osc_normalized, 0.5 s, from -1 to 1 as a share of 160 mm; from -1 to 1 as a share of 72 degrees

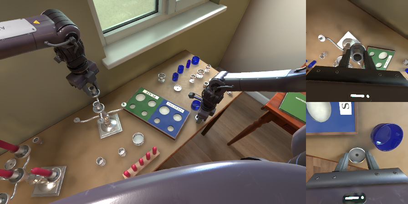R 420 -356 794, 0 0 -100, 74 -67 0, 46. L 566 146 1008, -1 0 -100, 75 -66 0, 34. Base. Camera 126 -18 1499, 54 -13 -83, -24 -97 0

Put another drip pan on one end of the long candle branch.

[0.000, 0.000, 0.000, 0.000, 0.000, 0.000, 0.35, 0.005, -0.001, 0.000, 0.002, -0.001, 0.781, 0.38, 0.000, 0.000, 0.000]
